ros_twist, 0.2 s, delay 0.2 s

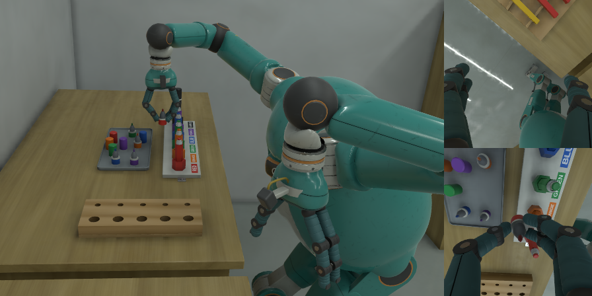R 435 -275 143, -3 -1 -100, -99 -16 3, 15, tips 0 -17 145, 12 15 146, -12 16 147. L 239 498 215, 0 0 -100, 57 -82 0, 126, tips 0 75 145, 12 -74 147, -12 -74 147. Base. Camera 434 1098 653, -12 -91 -40, -99 11 5

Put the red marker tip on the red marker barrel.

right_twist: {linear: {x: -0.110, y: 0.151, z: 0.016}, angular: {x: 0.01, y: 0.00, z: 1.50}}
right_gripper: {position: 0.000}
right_thumb: {thumb_x: 0.000, thumb_y: 0.000, thumb_z: 0.000}
right_index: {index_x: 0.000, index_y: 0.000, index_z: 0.000}
right_middle: {middle_x: 0.000, middle_y: 0.000, middle_z: 0.000}
left_twist: {linear: {x: 0.000, y: 0.000, z: 0.000}, angular: {x: 0.00, y: 0.00, z: 0.00}}
left_gripper: {position: 0.126}
left_thumb: {thumb_x: 0.000, thumb_y: 0.000, thumb_z: 0.000}
left_index: {index_x: 0.000, index_y: 0.000, index_z: 0.000}
left_middle: {middle_x: 0.000, middle_y: 0.000, middle_z: 0.000}
cmd_vel: {linear: {x: 0.000, y: 0.000}, angular: {z: 0.00}}
